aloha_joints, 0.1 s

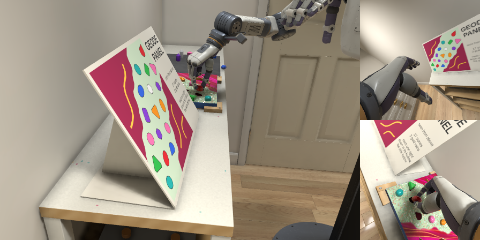R joints -29 55 20 128 47 -60 16, 409 -385 909, 4 0 -100, 99 11 3, 6, tips 16 31 124, 16 60 125, 6 45 63, -10 43 56, -22 42 51. L joints 125 16 -97 143 -113 99 -53, 382 22 1162, 34 0 -94, -94 -2 -34, 96, tips 15 12 123, 21 -106 124, 4 -106 125, -13 -107 122, -28 -104 102. Torso joints 741. Base. Camera 832 470 1257, -34 -82 -45, -93 37 2
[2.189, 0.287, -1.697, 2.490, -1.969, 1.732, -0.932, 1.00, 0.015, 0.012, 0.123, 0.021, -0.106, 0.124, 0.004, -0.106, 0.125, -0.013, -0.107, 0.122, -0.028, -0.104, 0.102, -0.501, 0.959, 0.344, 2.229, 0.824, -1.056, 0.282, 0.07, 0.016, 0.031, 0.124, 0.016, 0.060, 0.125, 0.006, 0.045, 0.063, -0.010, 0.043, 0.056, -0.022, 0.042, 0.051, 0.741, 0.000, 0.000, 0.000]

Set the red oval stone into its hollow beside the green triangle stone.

[2.188, 0.289, -1.698, 2.490, -1.971, 1.731, -0.933, 1.00, 0.015, 0.012, 0.123, 0.021, -0.106, 0.124, 0.004, -0.106, 0.125, -0.013, -0.107, 0.122, -0.028, -0.104, 0.102, -0.489, 0.951, 0.313, 2.211, 0.811, -1.040, 0.280, 0.00, 0.017, 0.042, 0.121, 0.018, 0.050, 0.122, 0.006, 0.045, 0.063, -0.010, 0.043, 0.056, -0.022, 0.042, 0.050, 0.741, 0.000, 0.000, 0.000]
